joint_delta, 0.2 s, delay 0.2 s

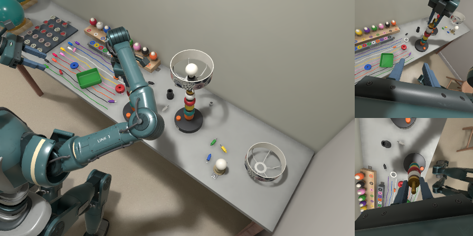R joints 132 60 -111 100 -68 102 123, 420 -322 237, 2 -1 -100, -99 -10 -2, 29. L joints 119 35 -76 119 -76 64 32, 354 -29 327, 33 -63 -71, -89 -46 0, 47. Torso joints 247. Base. Camera -169 -676 1026, 51 14 -85, 26 -97 -1

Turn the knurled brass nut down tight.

R491504492506498489529491 L500498500495501501497500 T499 B500500500
